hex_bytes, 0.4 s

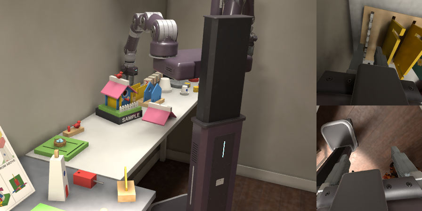R 510 439 2067, 1 100 1, 86 -1 51, 94. L -154 651 2127, -3 100 1, 87 3 -50, 26. Base. Camera 734, 1 34 94, 100 -4 0

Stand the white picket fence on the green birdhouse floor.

80080080080080080000080180984880E7E2806B7E800800800
